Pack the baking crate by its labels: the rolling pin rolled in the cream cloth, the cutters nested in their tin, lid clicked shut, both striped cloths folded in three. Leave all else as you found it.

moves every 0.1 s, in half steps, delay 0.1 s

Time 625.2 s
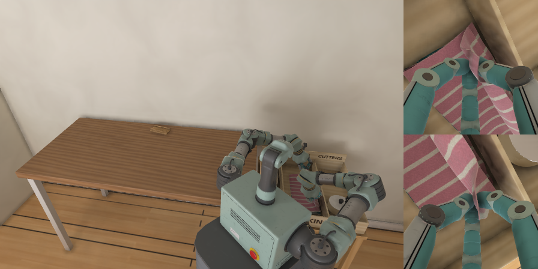C533 R643764493540587529536514408000t500497648i510508648m495505648e652678425 L654764552548588504586453481000t500509648i506495648m496496647e557697537

R479518501497500495500 L477518501499500498500e485510505
R479518501497502495500 L477518501499500498500
R477518501497502495500 L477516501
R477516503497502495500 L479516501496500499500
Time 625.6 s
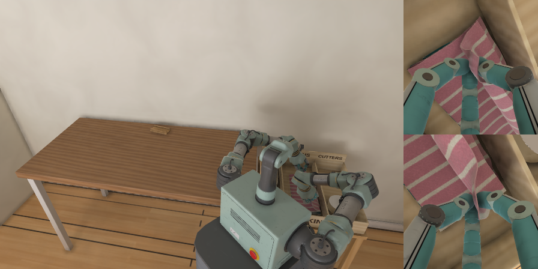C533 R639768493543586527536511407000t500497648i510508648m495505648e649680429 L650768553549587502586452481000t500509648i506495648m496496647e554698538

R479516501497502495500 L479516501
R479518501497500493500 L480516499
R479518501 L480516499499502498500
R479520501499500496500 L480518499
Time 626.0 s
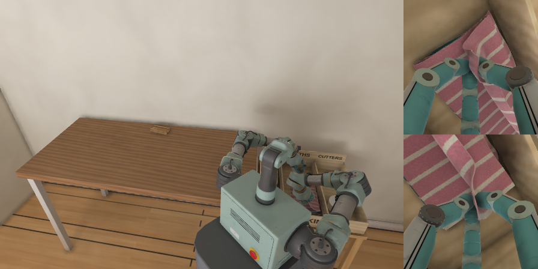C533 R636771494546585525535508407000t500497648i510508648m495505648e645682433 L647771554550587500585451482000t500509648i506495648m496496647e551700539

R484520500499502496500 L481520502497502497500
R484520500497502495500 L484520500
R485518501 L484518500
R485516501 L486516499499500498500
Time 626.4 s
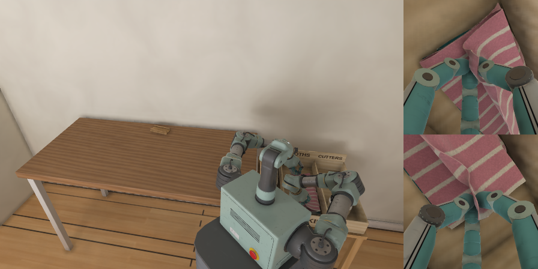C533 R633775495548584524535506407000t500497648i510508648m495505648e641685436 L644775554551586499585450482000t500509648i506495648m496496647e548703540

R488512499 L488510499
R492508498499502498500 L490508498
hold
hold
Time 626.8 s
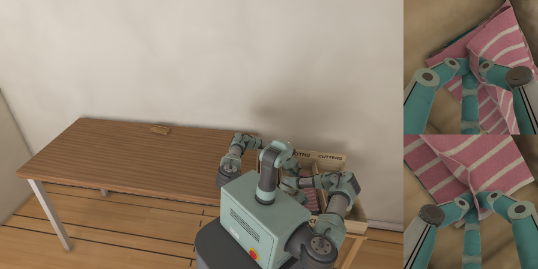C533 R631778495549584523535505406000t500497648i510508648m495505648e639687438 L642778554552586498584449483000t500509648i506495648m496496647e546705540

R499498498
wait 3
L500496498
L502494499
hold
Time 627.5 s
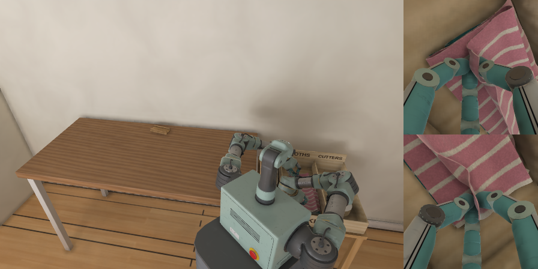C533 R630778495550584522534504406000t500497648i510508648m495505648e638687439 L642778554552586498584449483000t500509648i506495648m496496647e546705540

L503494497
hold
hold
L499496498
